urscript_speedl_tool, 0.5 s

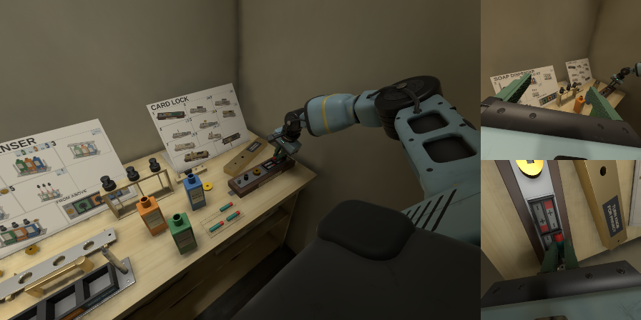R 162 503 634, -18 96 23, -58 -29 76, 13. L -451 142 34, 5 7 100, 99 14 -6, 110. Base. Head -38 40. Camera 563, 0 64 77, 100 0 0

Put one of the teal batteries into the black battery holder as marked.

speedl(in_tool([-0.001, 0.001, -0.002, 0.01, 0.01, 0.00]), a=5) # right
rq_move(210) # right
speedl(in_tool([0.000, 0.000, 0.000, 0.00, 0.00, 0.00]), a=5) # left
rq_move(0) # left
set_base([0.000, 0.000, 0.000])
set_head([0.00, 0.00])
